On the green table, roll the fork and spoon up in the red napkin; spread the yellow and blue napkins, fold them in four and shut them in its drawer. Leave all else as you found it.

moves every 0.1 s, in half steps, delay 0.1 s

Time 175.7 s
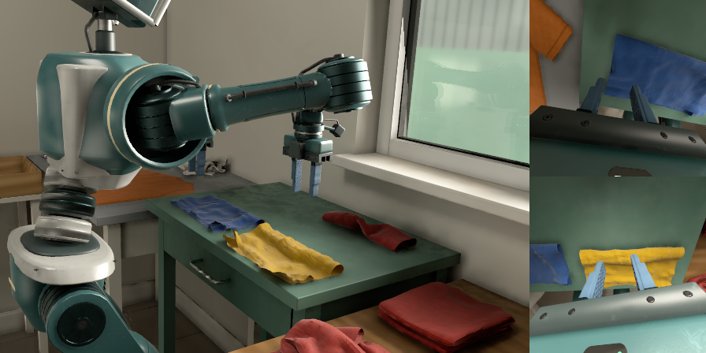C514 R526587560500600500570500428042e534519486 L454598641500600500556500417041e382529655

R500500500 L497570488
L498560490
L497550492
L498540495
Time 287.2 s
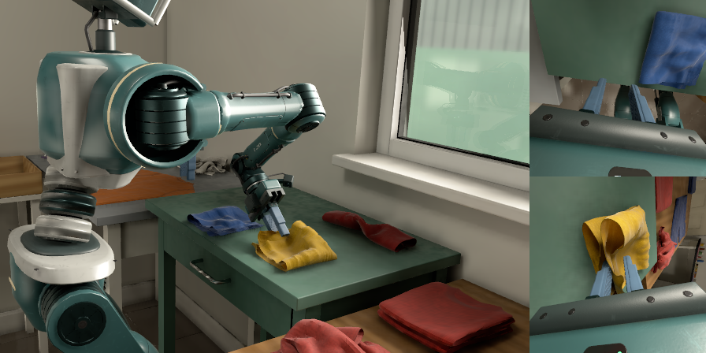C514 R514612553543564437536424447020e519535532 L451594612500600500549500413038e391529656

R483494527
R480492528
R480488528501500503500
R480480528511500510500
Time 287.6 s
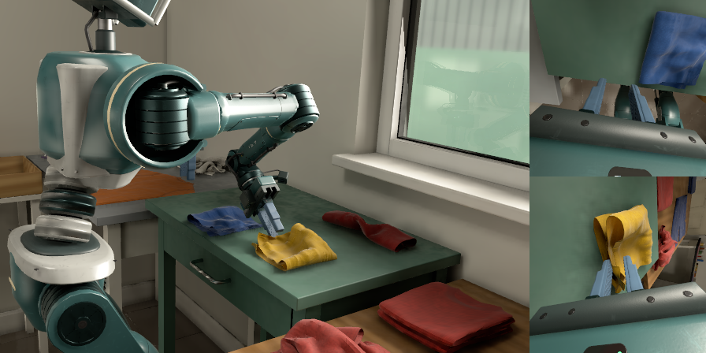C514 R511611557543564437536424447020e516535535 L451594612500600500549500413038e391529656

R478470528524500515500e511458485
R481460522529502518500e520440472
R484456517530502521510e524442463
R486460511530500521500
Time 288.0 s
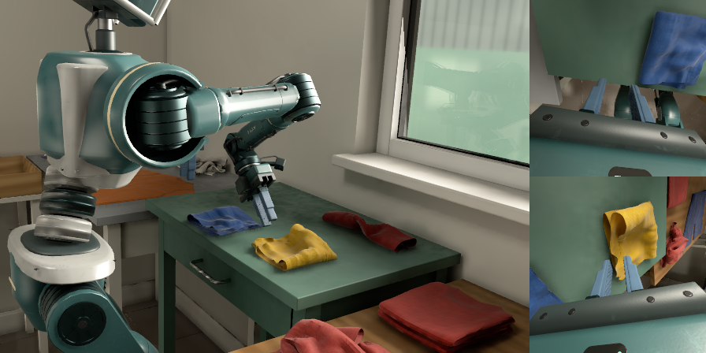C514 R507605563537576446543435437020e517528533 L451594612500600500549500413038e391529656

R490466507530500521500
R495470502530500521500
R496472498530500521500
R498474495530500521500
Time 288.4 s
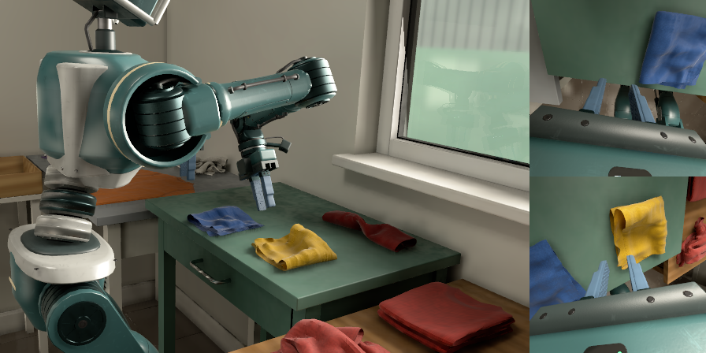C514 R504598564524590465551457425030e524521522 L451594612500600500549500413038e391529656

R502478492528500520500
R507482485528500520500
R508484484527500519500
R504490486518500513500
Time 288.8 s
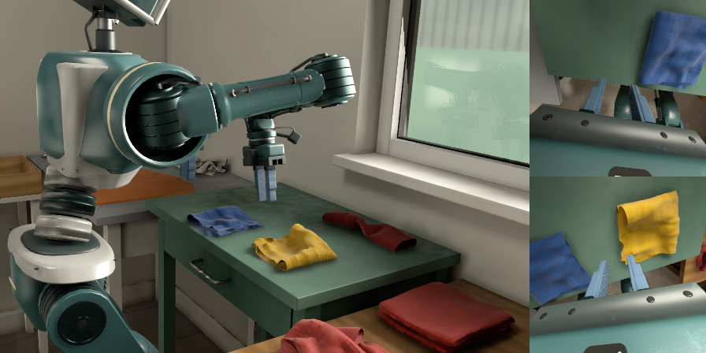C514 R505592562509599488556485418030e532520501 L451594612500600500549500413038e391529656

hold
R500500500
hold
R505496498500500500540
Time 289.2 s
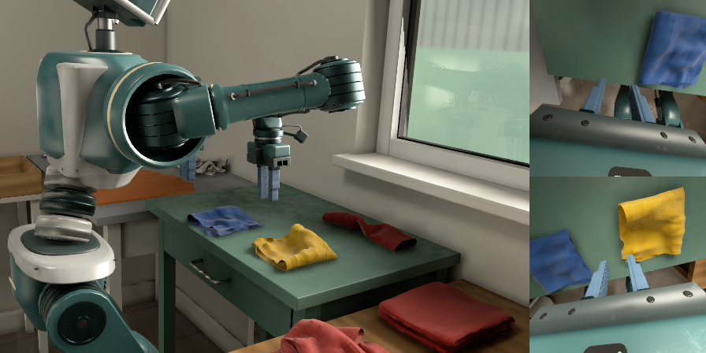C514 R505591561505600493556492418030e533520498 L451594612500600500549500413038e391529656

R529480489502500501500
R555460481504500502500
R570450477505502504500
R572450474505500504500
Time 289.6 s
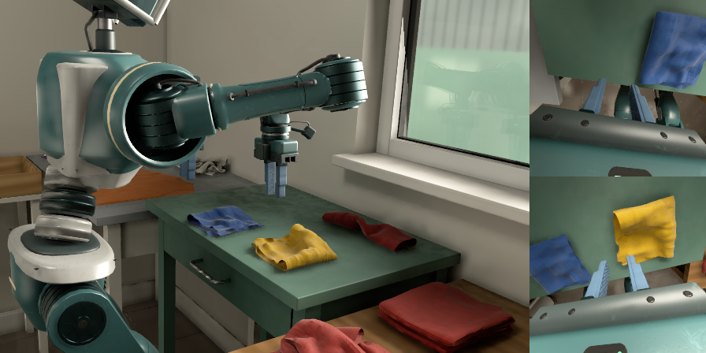C514 R513586558504600495556494418033e534518489 L451594612500600500549500413038e391529656

R572450474503500503500
R571450475504500502500
R571450475505500503500
R566454477505500503500
